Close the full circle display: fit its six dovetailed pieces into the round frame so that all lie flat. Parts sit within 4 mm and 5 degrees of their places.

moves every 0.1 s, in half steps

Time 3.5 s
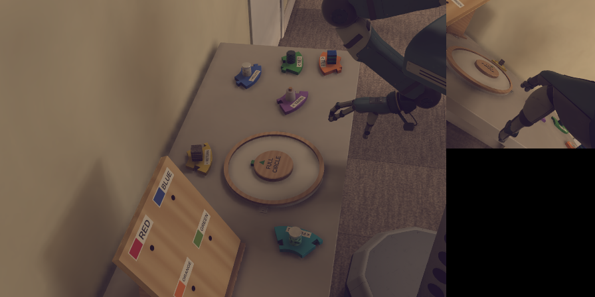C544 R571769547453588508415453525096t515488623i521606624m504606625e560673554

hold
Rt507504501i500503499m500501500
Rt537527501i501509496m500509499
Rt558557487i503525486m500522495
Rt552583467i505531479m500539482
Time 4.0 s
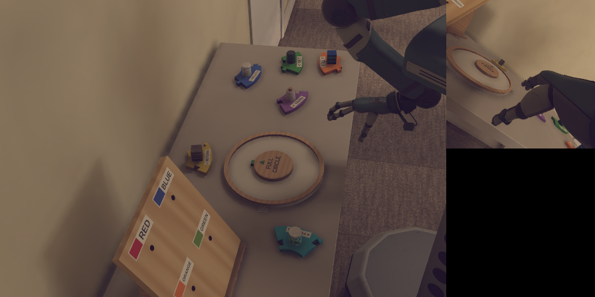C544 R571769547453588508415453525090t549510624i522614621m504616624e560673554

Rt513590453i505531475m500536479
Rt487565462i503518483
Ri501505495m500508493
Rt487511495i500497503m501500500
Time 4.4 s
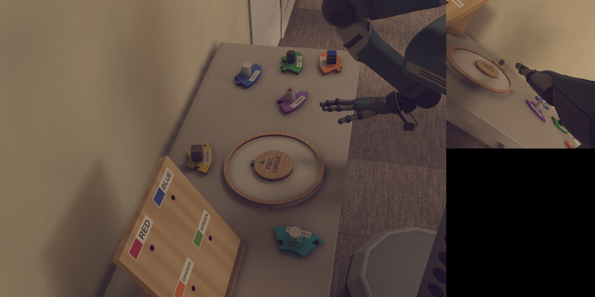C544 R571769547453588508415453525034t564598577i527643597m504651604e560672554

Ri498478514m501488509
Rt502498502i497456514m501464515
Rt501497503i497447503m500445509
Ri498460494m500451500
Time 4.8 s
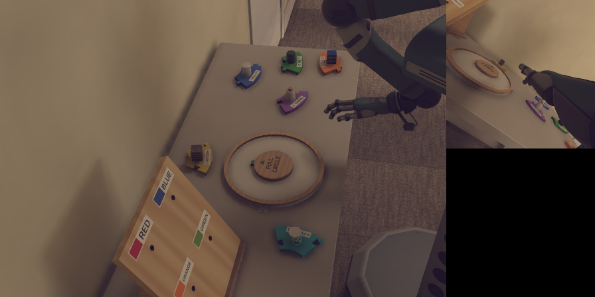C544 R571769547453588508415453525000t562599578i524601613m505616619e560673554

Rt502498502m500468492
Ri500493496
Rt503498500
Rt502498500i500496498m500495498
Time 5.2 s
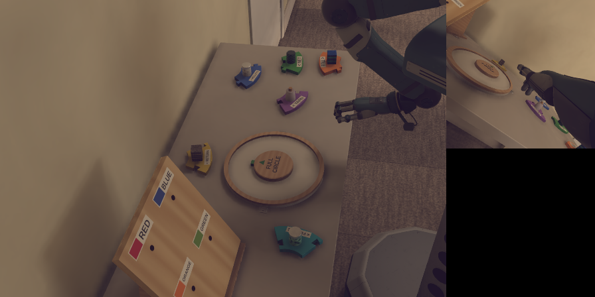C544 R571769547453588508415453525000t563597579i523581605m505585611e560673554

R499500502i500487493m500485492
R498500503501500498500i500487493
R492502511502502494500i500496497m500496497
R485506521505502489500i500497498m500497498
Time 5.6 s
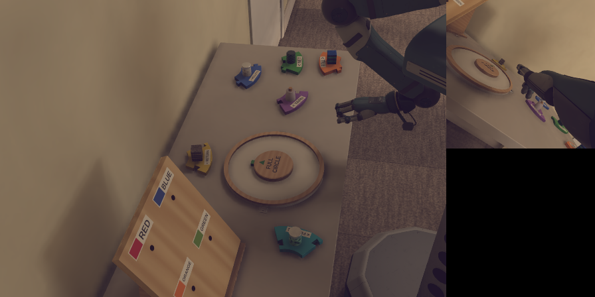C544 R571769548455589509415454525000t564596579i523569599m505572604e560671555

R472508539509504481500t498501500i499497497m500496497
R463508557510504473500t496502500m500495497
R459504576512506464500t494503499i500496497m500495496
R460498592514504458500t501499500i500499500m500499499
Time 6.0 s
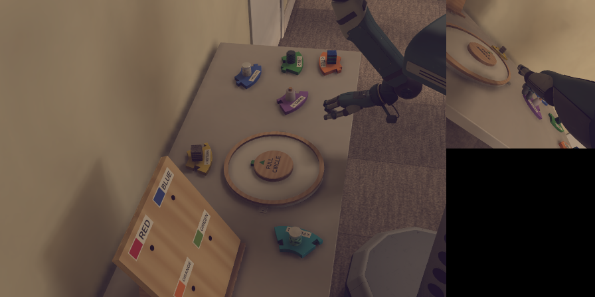C544 R564771559471594516409468525000t561597579i522566596m505568601e561656564

R469492604511502454500
R480486609507502453500t504498501
R492478608503500452500
R506472606500498453500
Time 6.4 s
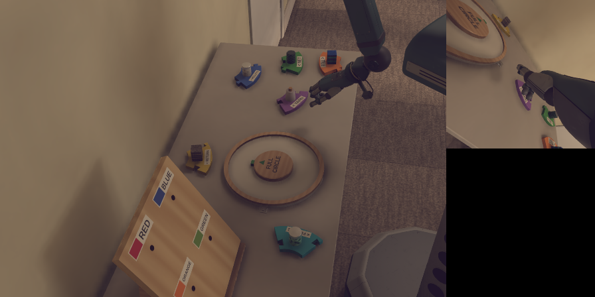C544 R561769581502597522403497524000t564596580i522565596m505568601e570632576

R520468604496496455500
R534464599492496457500
R546458593489494457500
R558452587485492459500
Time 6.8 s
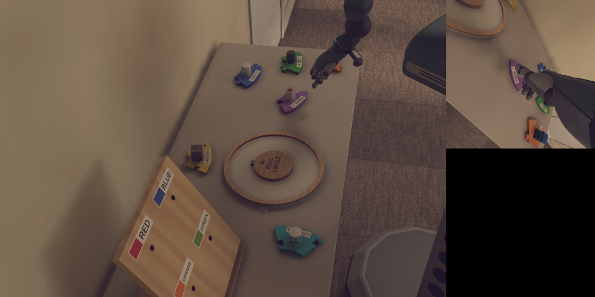C544 R566762598528594519405523521000t564596580i522565596m505568601e583616584

R568448577481492461500
R576442568478492466500
R579442555477492471500
R576444541476492475500
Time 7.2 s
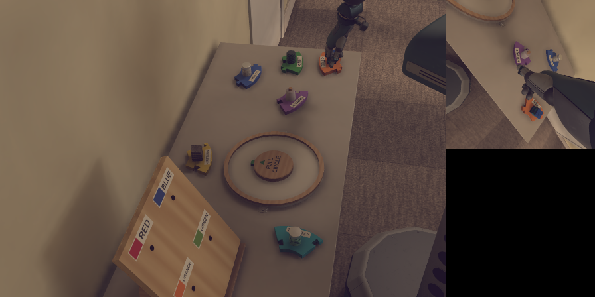C544 R582749614552585509414551509000t564596580i522565596m505568601e597605590

R563452526479494482500
R547462517484496488500
R530476510490496493500
R516488505494498495500
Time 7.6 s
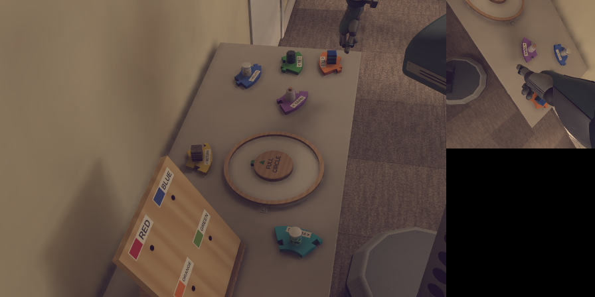C544 R593741618559580502420559500000t564596580i522565596m505568601e604601591

R507496500
hold
hold
Rt501499500
Rt503493504
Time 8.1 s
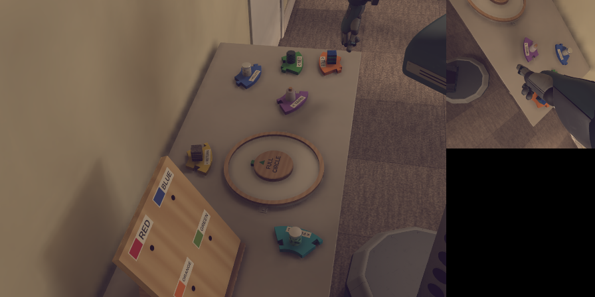C544 R593740618560580501420560499000t564596580i522565596m505568601e605601591

Rt501494503
Rt502493503
Rt505492502
Rt508490502
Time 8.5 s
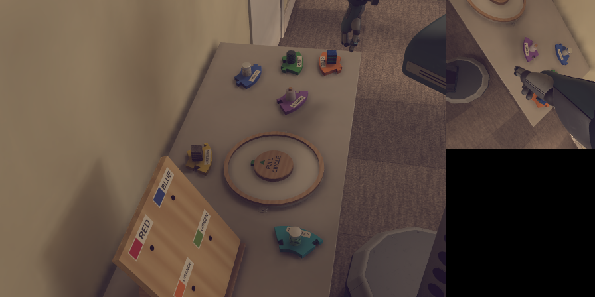C544 R593740618560580501420560499000t567588583i522565596m505568601e605601591

Rt510489502
Rt511488502
Rt511487502
Rt510486502
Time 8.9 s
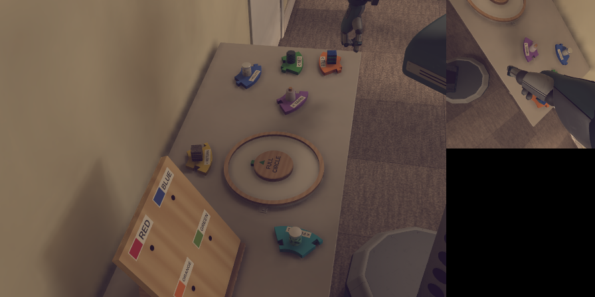C544 R593740618560580501420560499000t579574586i522565596m505568601e605601591

Rt509486502
Rt508486501
Rt507486501
Rt506486501 B501500501
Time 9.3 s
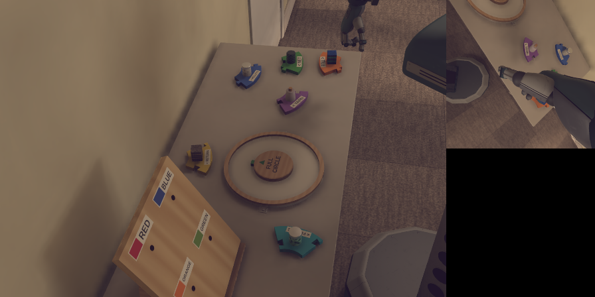C544 R593740618560580501420560499000t589558588i522565596m505568601e605601591

Rt506486501 B506500510
Rt505486501 B515500527
R497500500t504486501 B525501546
Rt503487500 B533502560
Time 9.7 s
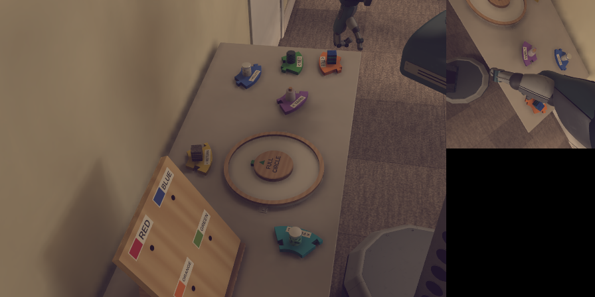C544 R587740618560580504420560496008t595544589i522565596m505568601e597601592

R494502500t502487500 B536502565
Rt502488499 B535502562
Rt502489499 B529502552
R501498499t501492500 B520501537
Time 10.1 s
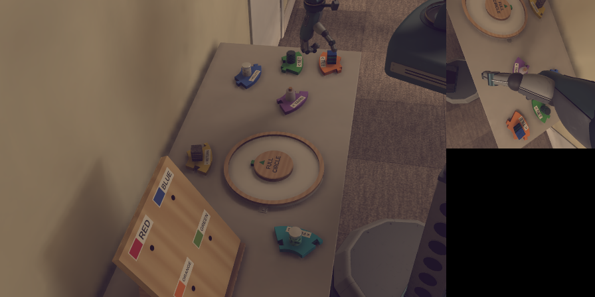C544 R561741615559580514422560481023t598528589i522565596m505568601e576601591

Rt500496501 B511500517
Rt499498501 B511500505
R504498502t498499501 B523500502
Rt498499501 B538500505
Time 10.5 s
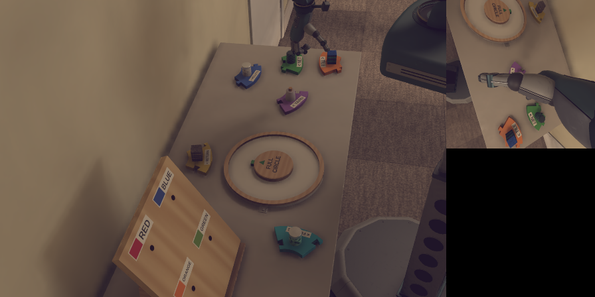C544 R552740614557580517423560477029t597523590i522565596m505568601e569601592

R492504506t499499501 B547500506
Rt499499502 B545501506
Rt499499502 B534500505
B516500502
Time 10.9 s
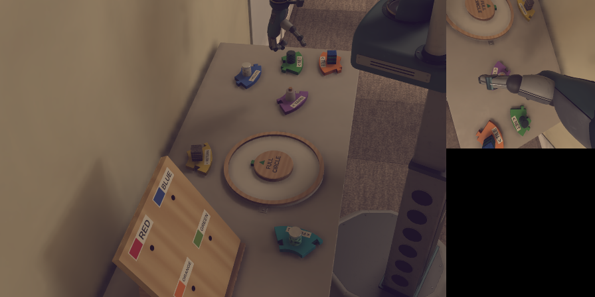C544 R534741624558580518424560476030t596521592i522565596m505568601e554601601

Rt498499502
hold
hold
Rt498500502
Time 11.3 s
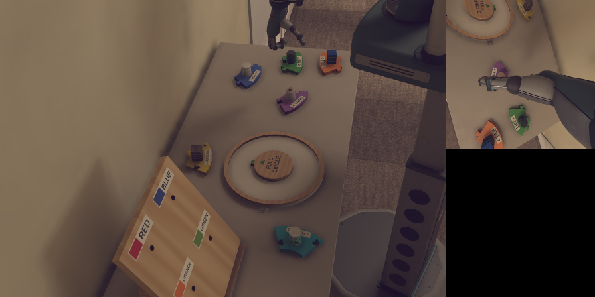C544 R535740624557580518424560476031t594520594i522565596m505568601e553601602

hold
Rt498499502
Rt498499502
hold
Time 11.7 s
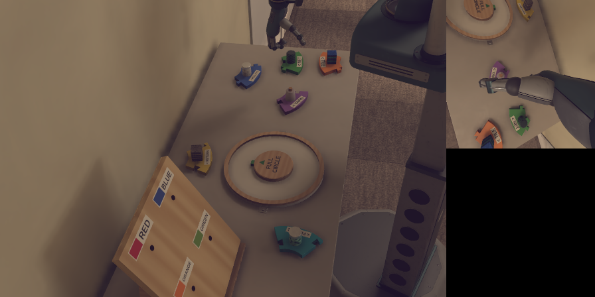C544 R535740624557580518424560476031t592520595i522565596m505568601e553601602

Rt498499502
hold
Rt498499502
hold
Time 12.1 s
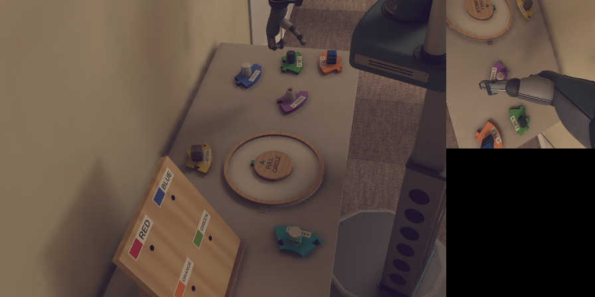C544 R534740624557580518424560476032t590519598i522565596m505568601e553601602

Rt498499502
hold
Rt498500502
Rt487494509
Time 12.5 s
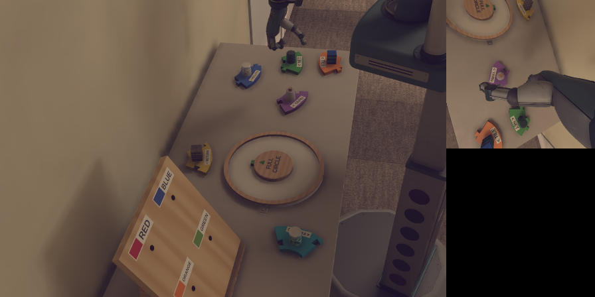C544 R534740624557580518424560476034t588518600i522565596m505568601e553601602

Rt483492512
Rt482493512
Rt481497510
Rt480498509
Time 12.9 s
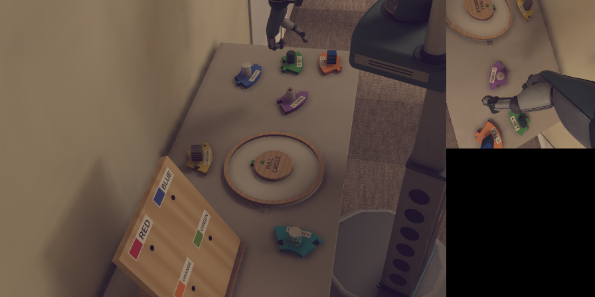C544 R534740624557580518424560476042t568510614i522565596m505568601e553601602

Rt479494508
Rt478495506
Rt478497505
R500494503t478499503
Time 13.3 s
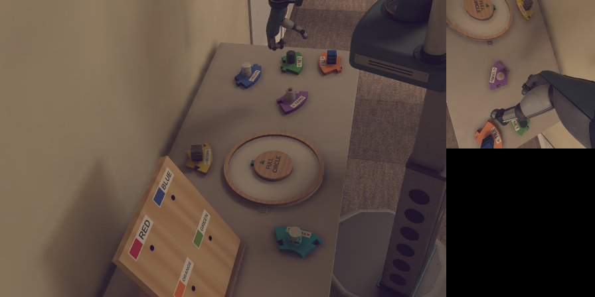C544 R534740624557580518424560476046t544505622i522565596m505568601e553601602

R502484509500502500500t479499502
R502490526500504500500t482507500
R503508550500508500500t488508499
R506536578500514500500
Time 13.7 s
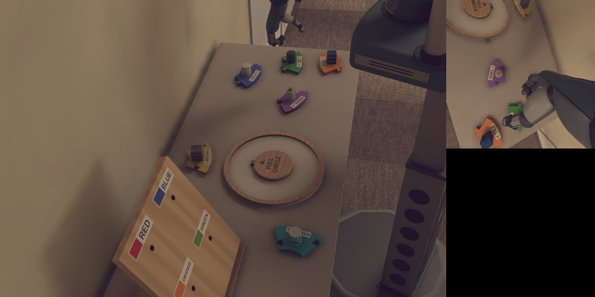C544 R535739627558580517423560477043t519508625i522565596m505568601e555601604

R506560604500518500500
R508574610500518500500t499501500
R508580604500516500500
R507578582501514502500
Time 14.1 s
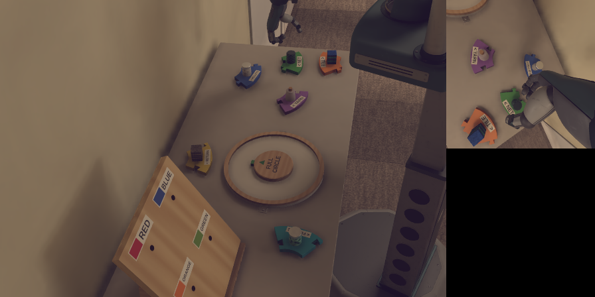C544 R536753650560580508421561488038t515513624i522565596m505568601e555617618

R503572553501508502500
R500554527501504502500
R500532510
R500514503
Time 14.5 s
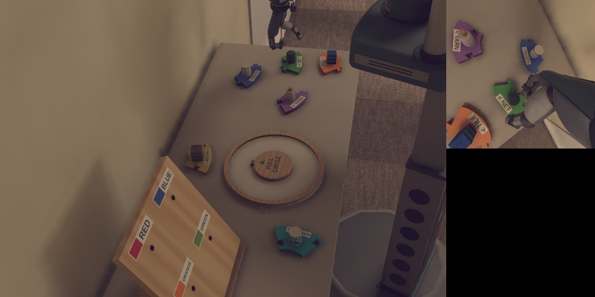C544 R537764657560580506421560491038t515513624i522565596m505568601e555629624

hold
hold
hold
R500504500
R502508499
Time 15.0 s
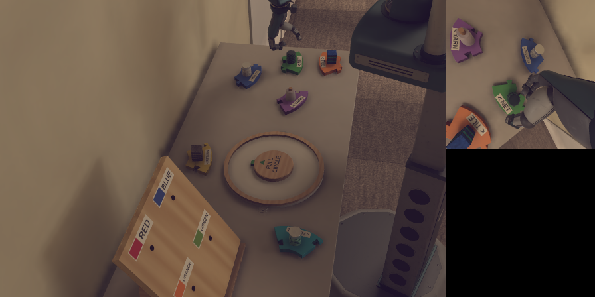C544 R537765657560580506421560491038t515513624i522565596m505568601e555630624

R502520499
R501530502
R501540502
R501544502
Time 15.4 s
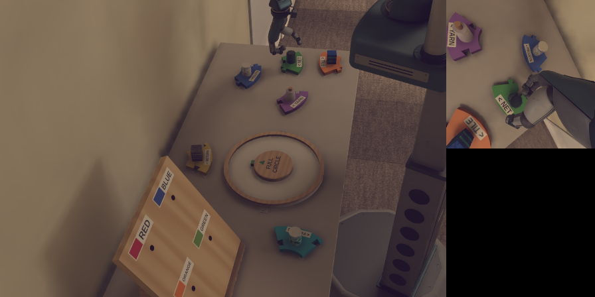C544 R537771657560580506421560491038t515513624i522565596m505568601e554635625

R503542500
R506536501
R507524500
R504512499
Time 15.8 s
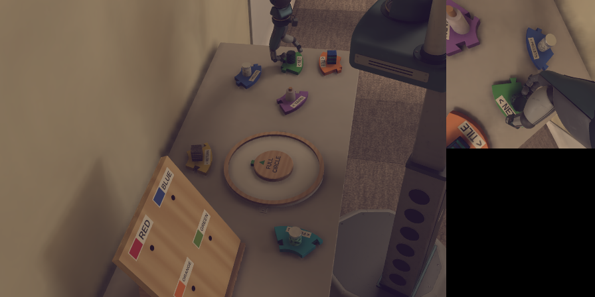C544 R538778657560580506421560491038t515513624i522565596m505568601e554641626

R502504499
R500502500
hold
hold
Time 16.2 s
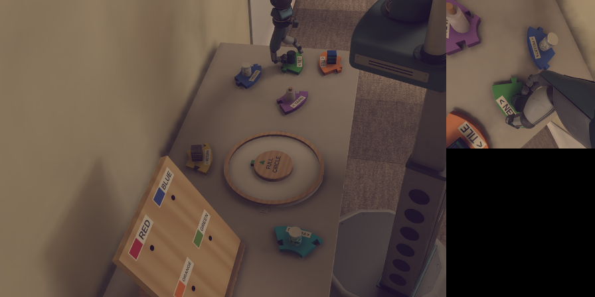C544 R538779657560580506421560491038t515513624i522565596m505568601e554642627

hold
Rt498508501
Rt498513499
Rt499515499
Rt501515498
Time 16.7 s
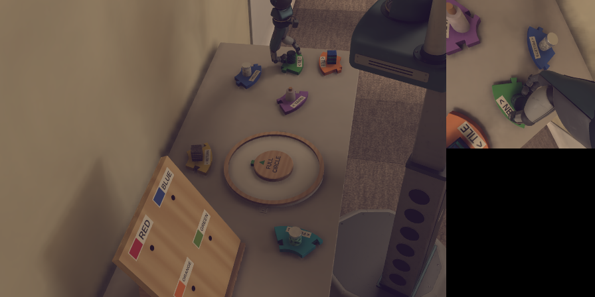C544 R538779657560580506421560491027t514524624i522565596m505568601e554642627

Rt501513498
Rt501513497
Rt500513497
Rt500513497
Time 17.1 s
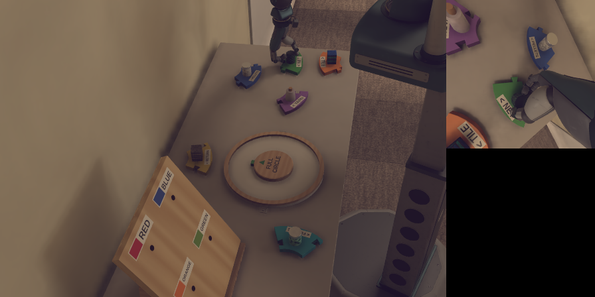C544 R538778657560580506421560492023t514530624i522566596m505569601e554642627

Rt499513497
Rt499513497
Rt499513497
hold
R502500499
R499494496500498500500
R496482488500492500500
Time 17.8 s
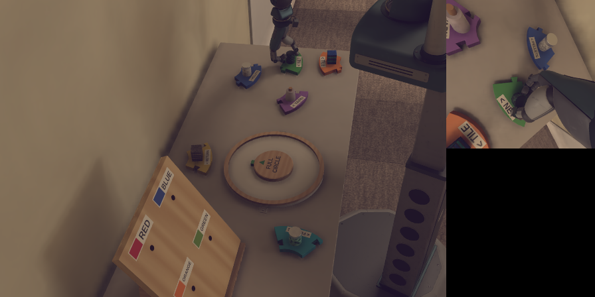C544 R538778657560580507421560491023t513531624i522567597m505571601e554641626

R490452470500480500500
R482426446500466500500
R472416416500448500500
R465426394499434498500
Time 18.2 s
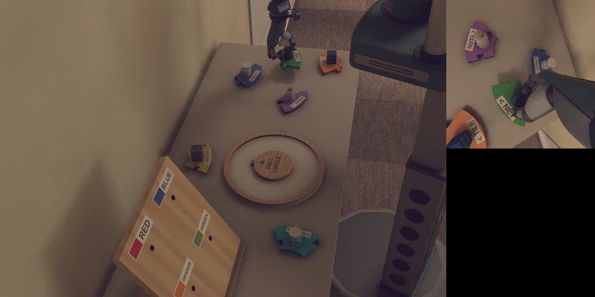C544 R534766648556580520424560474022t513531624i522567597m505571602e551627619

R460452380499424498500
R458476374499418498500
R461492372499416498500
R461498372500416500500
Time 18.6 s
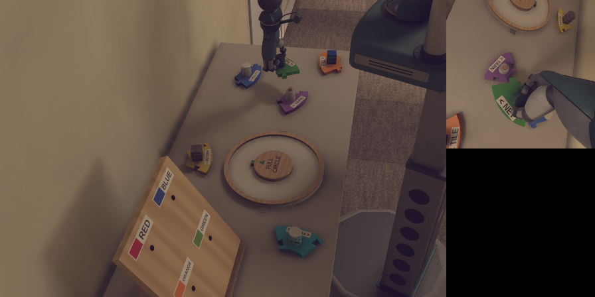C544 R526759627541580544446560441022t513531624i522567597m505571602e541616603

R462500373500416500500
R460500375500416500500
R460502377500416500500
R461502379500416500500
